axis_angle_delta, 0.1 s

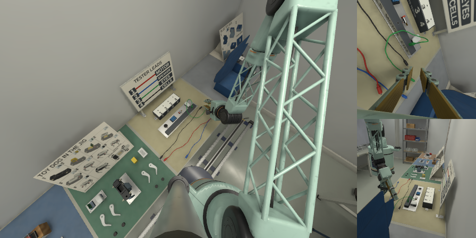R 548 416 110, 39 57 -72, 54 50 68, 28. Base. Head 42 66. Camera 24 250 940, 30 27 -91, 67 -74 0

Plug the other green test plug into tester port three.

position: 0.8 -0.1 0.0; rotation: -0.59 -0.74 0.31 9.6
base: 0.0 0.0 0.0
head: -0.1 -0.2
